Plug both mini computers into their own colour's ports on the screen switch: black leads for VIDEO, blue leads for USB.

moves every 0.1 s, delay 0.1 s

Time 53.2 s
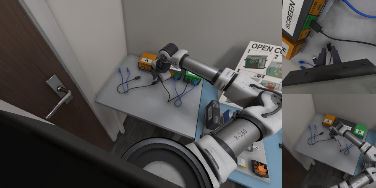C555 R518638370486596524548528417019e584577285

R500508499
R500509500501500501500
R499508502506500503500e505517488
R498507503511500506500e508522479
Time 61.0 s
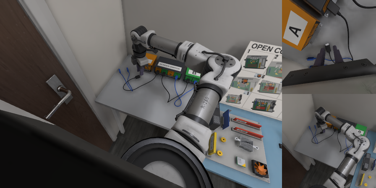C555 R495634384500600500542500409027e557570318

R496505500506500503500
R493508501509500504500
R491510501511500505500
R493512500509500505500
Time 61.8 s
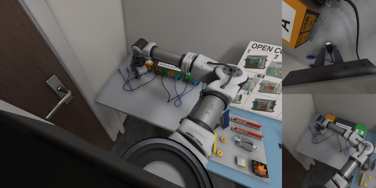C555 R491643384491598518541520411027e563576313

R500502500
hold
R500500500500500500473
hold
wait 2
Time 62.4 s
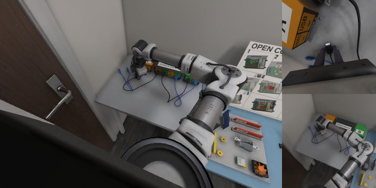C555 R491643384491598518541520411023e563576313

hold
hold
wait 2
R500490501499497499500
R501479502498494498500
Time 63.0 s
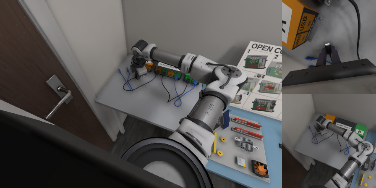C555 R491642384492598518543520412017e563575313

R501471503497490497500
R501468504496487497500
R502471505495485496500
R503478506495484495500
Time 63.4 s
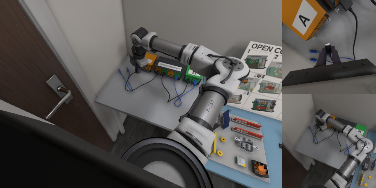C555 R492629386494599511559513420017e560568316

R502486507495484495500
R503491508496484495500
R503495508497484495500
R503498508497484494500
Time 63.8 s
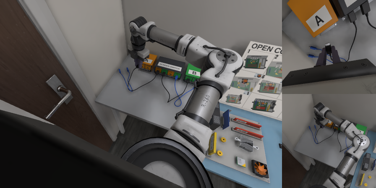C555 R493625389499600504577503436017e555565320

R504501508497484494500
R504506509497484494500
R504515509498486494500
R503523508499489495500
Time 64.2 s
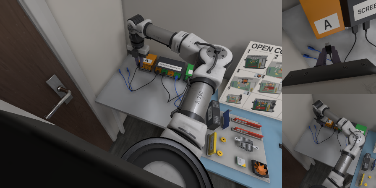C555 R495628393507600500589494456017e549566323

R503526506500494497500
R501522503
R501513502
hold
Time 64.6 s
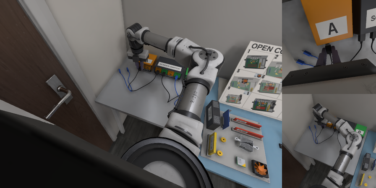C555 R496636395510600501592491461017e548570325

hold
hold
R501500501499500501500
R502500503498499501500
R501501503
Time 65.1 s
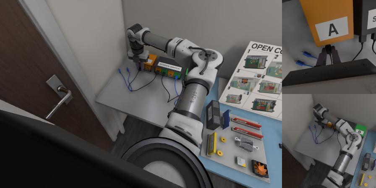C555 R496637395508600499592492461017e547570325

R500502502
R501501502
R501501503
R503501505501501500500
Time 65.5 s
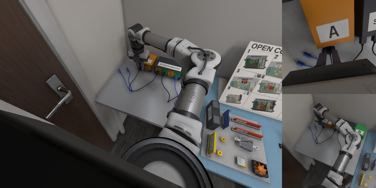C555 R496637396508600499592492462017e547570326

R504500507
R506501510502500499500
R507501512504500499500
R507501511
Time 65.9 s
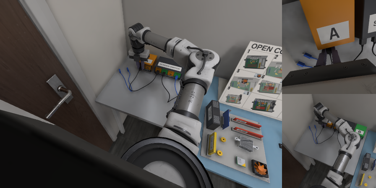C555 R497637398508600499592492461017e546571326

hold
hold
hold
R503500503501500498500
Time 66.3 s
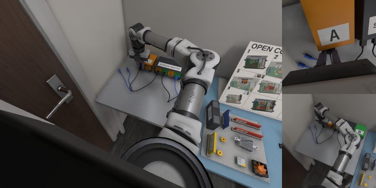C555 R497637398508600500592493461017e546571326

R500500500500500498510
R499500499500500499509
hold
hold
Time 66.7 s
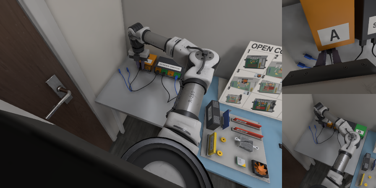C555 R496637397509600499592492461026e546570326

hold
hold
R499490500
R497480498500499500500
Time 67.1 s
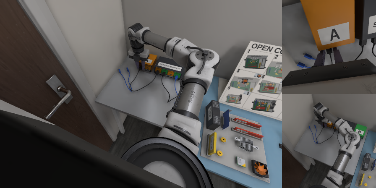C555 R496635397509600499592491461026e546569326

R492476494500493501500
R487479489500488501500
R485487485500485502500
R485494484499483502500
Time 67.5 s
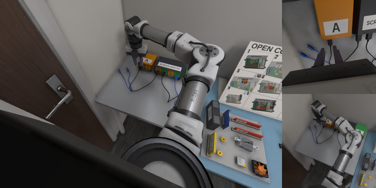C555 R492627393507600501597493476026e547565324

R485498485499482502500
R485500485499483502500
R485501484499483502500
R485501483499483502500
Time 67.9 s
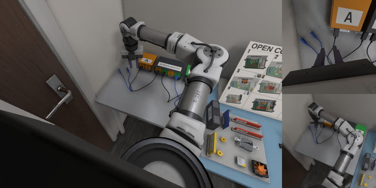C555 R485627387504600502600496502026e549565323

R484502483499483502500
R484503483499483502500
R483506482498483502500
R483509481498485501500
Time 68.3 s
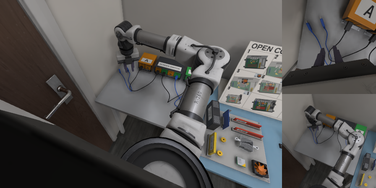C555 R478628379501600501596499527026e550567323

R485511483499488501500
R488511487500492501500
R494507493
hold
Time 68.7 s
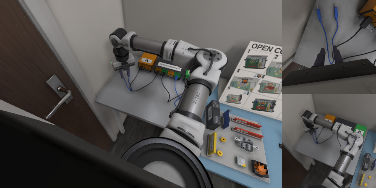C555 R473632374500600500592500539026e549569324

R500500500
hold
R499501500
R499506500500499500500e499505501
R499511500500498499500e498509502
R499514500
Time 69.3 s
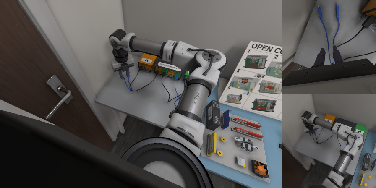C555 R473634374500600500592500540026e549571324

R499514500
R499513500
R500510500
hold
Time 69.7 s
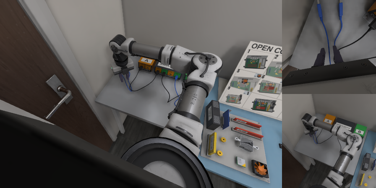C555 R472639374501600500592499540026e548574325

R500501500
R500500500500500501474
hold
hold
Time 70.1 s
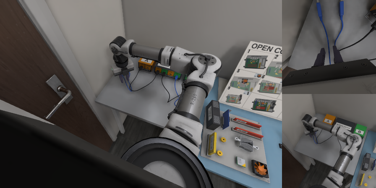C555 R473640374500600500592500540026e549574324

hold
hold
hold
hold
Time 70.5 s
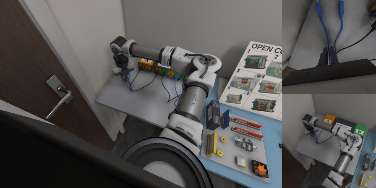C555 R472640374500600500592500540003e549574324

hold
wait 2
R499500488500499500500
R497501475500498500500
R496501466500497500500
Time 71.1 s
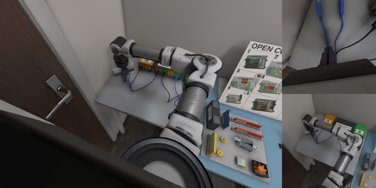C555 R472640370500600500591500541003e551574323

R497501461499496500500
R500501458499494500500
R505502458499492500500
R512503460500490500500
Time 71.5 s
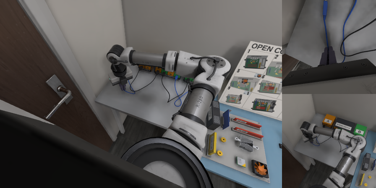C555 R471641354500600500588500548003e556573319

R518503463500487500500
R525503468499484500500
R530504472499483499500
R534504476499482499500e530501469
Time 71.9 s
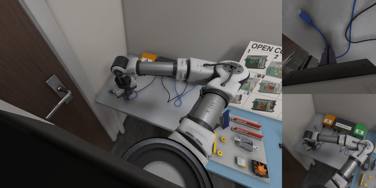C555 R480642339500600501576500565003e567572309

R535504480499482500500
R531503484499484500500
R525502487500487499500
R514502492500493499500
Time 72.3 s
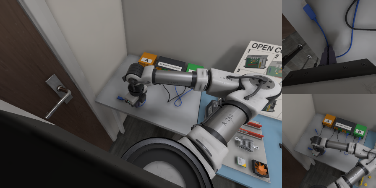C555 R493643330500600500558500581003e578572296

R505501498500498500500
hold
hold
hold
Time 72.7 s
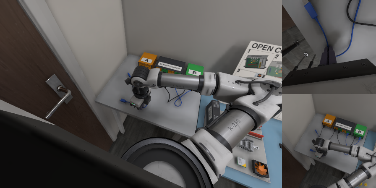C555 R496643329500600500555500584003e579571294

hold
hold
hold
R500500500500500500514
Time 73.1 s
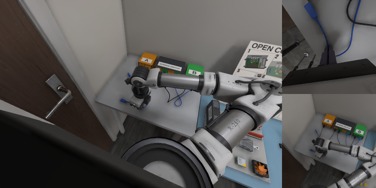C555 R496643329500600500555500584003e579571294

hold
hold
hold
R500498500
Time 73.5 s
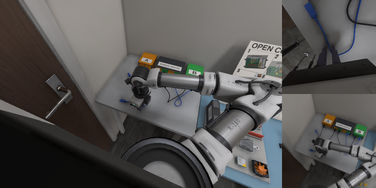C555 R496643329500600500555500584017e579571294

R500488500
R500476501
R498463506500502500500
R496457513499504500500
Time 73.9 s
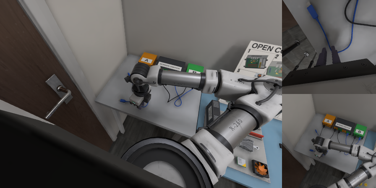C555 R496636330500600500555500584017e578566294

R490468529498509501500
R486484545497513502500
R483495553497516503500
R483499554497517503500
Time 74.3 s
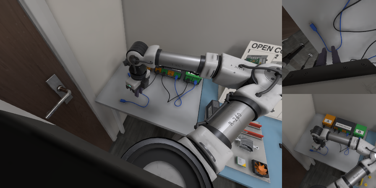C555 R491625344498600497567504574017e571563303

R483500554498516503500
R483501555498516503500
R482501556499517503500
R482502555499517503500
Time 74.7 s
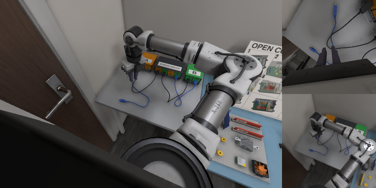C555 R484624367492599494582510556017e559565316

R483506553499516503500
R484510550499515504500
R488515538500512503500
R493517525500508502500
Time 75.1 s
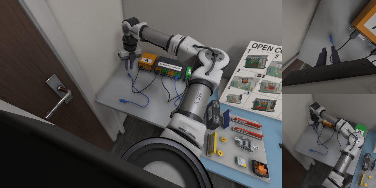C555 R477627389485599494592516536017e546570326

R497511512
R499504504
hold
hold
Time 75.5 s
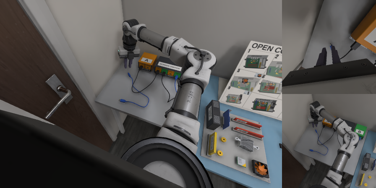C555 R476631393484599494593517531017e544572327

R502504497501498497497
R503508493503496494500
R503512490504493491500
R503515489504492490500
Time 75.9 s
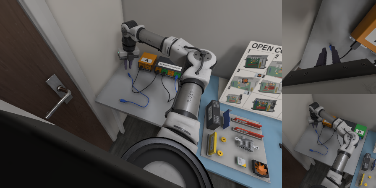C555 R477633391490599497593511535014e544571327

R502519492503493492500
R501522496502496496500
R501519498
R501514499500500499500
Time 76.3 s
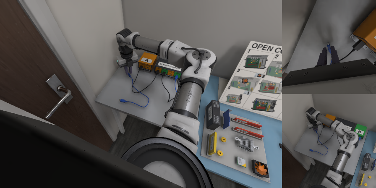C555 R477641388500600500590500543014e544572327

R500507500
hold
hold
R500500500500500500486
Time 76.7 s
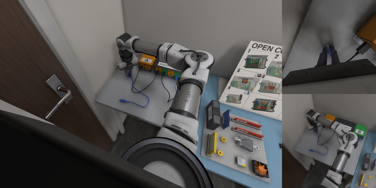C555 R477644388500600500590500543014e543573327

hold
hold
hold
R499499499
R495498494
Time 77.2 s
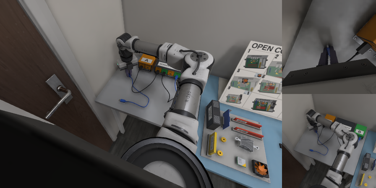C555 R477644388500600500590500543008e543573327

R489497489
R487499487
R488502488500500500510
R493503493500500501509
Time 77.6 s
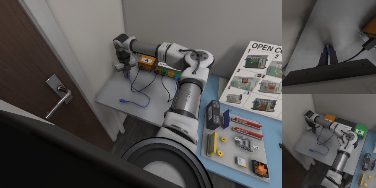C555 R473643384501600500590499543008e543572328

hold
R500500500500500500500
hold
hold
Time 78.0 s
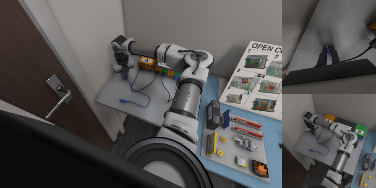C555 R472644383500600500590500543017e543572328

R500498500
R500489500
R500480501499500501500
R498477503497500506500
